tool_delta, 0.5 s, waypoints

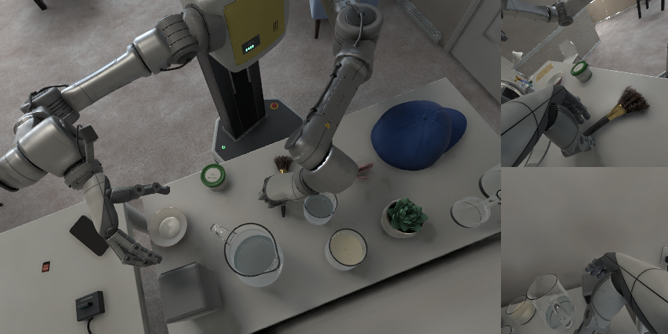R -239 526 141, 75 66 -3, -5 0 -100, 104, tips 8 -16 129, 25 118 132, 6 119 132, -11 119 128. L -8 745 259, 2 100 0, 100 -2 -4, 31, tips 15 -27 134, 25 -75 136, 7 -75 135, -11 -43 71. Camera 773, -11 90 42, 99 13 0

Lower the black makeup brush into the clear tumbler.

R500500500t500499500i500500500m500499500r500499500 L500500512500500500501t500500500i500500500m500500500r500500500
